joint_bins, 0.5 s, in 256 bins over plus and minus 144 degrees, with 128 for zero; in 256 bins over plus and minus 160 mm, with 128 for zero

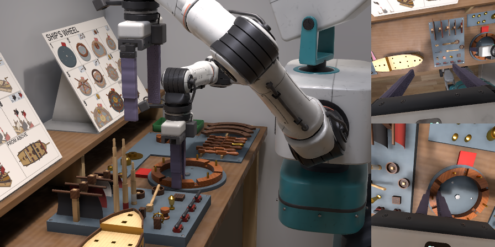R joints 92 15 -84 101 -87 96 -94, 395 -8 18, 0 0 -100, -1 -100 0, 21. L joints 154 47 -120 90 131 -110 40, 380 290 289, 0 0 -100, 0 -100 0, 128. Torso joints 214. Base. Camera 0 1392 584, 25 -93 -27, -97 -26 -1

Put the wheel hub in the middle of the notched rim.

128 128 128 128 128 128 128 64 128 128 128 128 128 128 128 255 128 128 128 128
